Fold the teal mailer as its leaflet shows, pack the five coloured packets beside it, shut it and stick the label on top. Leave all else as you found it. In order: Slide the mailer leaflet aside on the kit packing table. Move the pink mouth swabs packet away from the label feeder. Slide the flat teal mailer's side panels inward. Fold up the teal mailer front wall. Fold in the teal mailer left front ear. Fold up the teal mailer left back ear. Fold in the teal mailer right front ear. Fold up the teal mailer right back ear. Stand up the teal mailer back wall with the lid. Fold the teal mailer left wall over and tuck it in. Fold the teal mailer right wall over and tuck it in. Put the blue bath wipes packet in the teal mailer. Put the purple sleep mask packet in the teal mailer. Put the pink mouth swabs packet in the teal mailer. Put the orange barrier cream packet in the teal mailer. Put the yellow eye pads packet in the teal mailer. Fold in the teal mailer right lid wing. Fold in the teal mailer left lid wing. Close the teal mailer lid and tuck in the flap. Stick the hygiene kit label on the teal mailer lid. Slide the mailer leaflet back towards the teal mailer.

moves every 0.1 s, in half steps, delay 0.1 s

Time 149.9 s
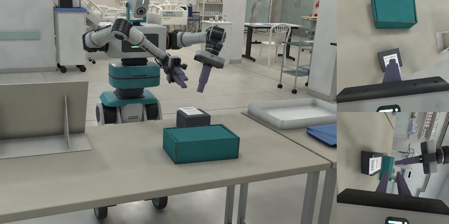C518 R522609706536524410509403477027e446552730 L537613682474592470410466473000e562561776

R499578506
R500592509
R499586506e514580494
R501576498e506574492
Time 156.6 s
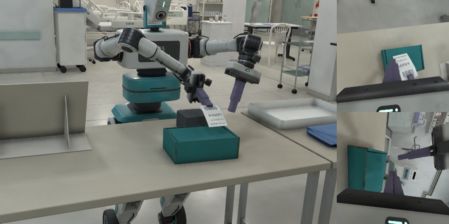C518 R540613620531533411511406469000e458553652 L559614610471591470411463474000e586563704

R434514457512506504500 L432520461497498510500
R458536476502504501500 L432520463497498510500
R483558498494502499500 L434520462496498512500
R496558512490502497500 L437520461495500511500
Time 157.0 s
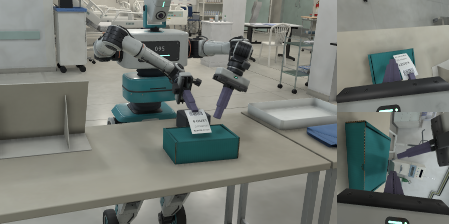C518 R528619614528538412512408464000e451556648 L544618602464588468414456474000e577567697

R497546514490502497500 L440522464495500509500
R495542518492500498500 L459536479497498505500
R495540518495500497500 L486548493
R497526510e514518503 L501548498499500502500
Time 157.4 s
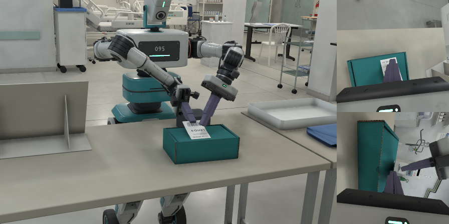C518 R527629617528532409510405470000e457564648 L534625596460585466417451474000e572572693

Re509498505 L503540499
R500500500 L500532500
L500526500
hold
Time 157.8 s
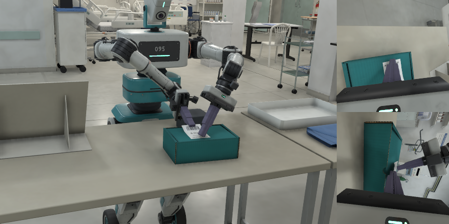C518 R527631618528531409509405471000e458564649 L534632596459584466418450475000e572576693

L500516500
hold
hold
L500502500
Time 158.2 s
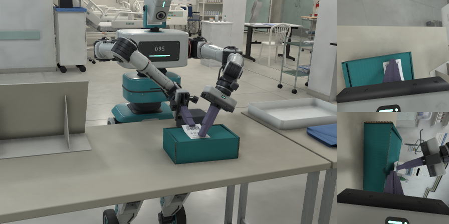C518 R527631618528531409509405471000e458564649 L534632596459584465418449475000e572576694

L499490502
L495490518
R500498500500500500514 L492496532
R500494500498500499509 L493512526
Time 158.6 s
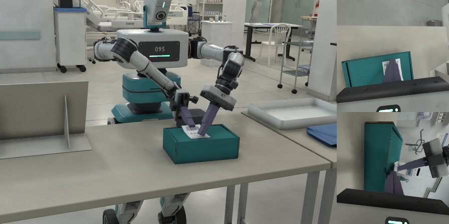C518 R527632618528531409509405470000e458564649 L533631598459585466417450474000e577574696

R500494500 L495522509
L499518502
R498502504 L500516500
R492500525
